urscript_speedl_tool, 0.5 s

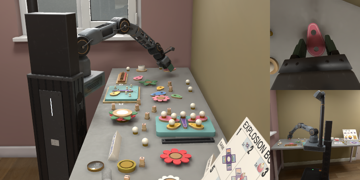R 224 553 2225, 54 78 31, 51 -1 -86, 57. Base. Camera 612, -1 30 95, 100 2 0

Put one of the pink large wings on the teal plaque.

speedl(in_tool([-0.047, 0.097, -0.140, 0.07, 0.08, -0.57]), a=5)
rq_move(106)
set_base([0.000, 0.000, 0.000])
